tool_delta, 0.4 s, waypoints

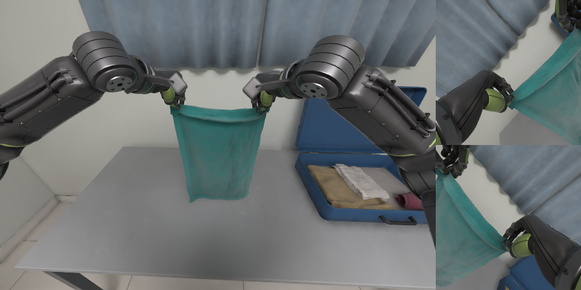R 115 171 423, 1 89 46, -26 -44 86, 0, tips 16 45 121, 21 60 126, 4 59 125, -13 54 121, -27 55 109. L -116 168 439, 1 89 46, -32 44 -84, 0, tips 16 -44 122, 21 -60 126, 3 -57 125, -13 -51 122, -28 -53 109. Base. Head 0 35. Camera 1441, 0 58 82, 100 0 0

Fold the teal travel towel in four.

R501501500t502518491i499485494m501493497r500500500l500500500 L499500501t502480491i499517494m501509496r500500500l500500500 B500500500
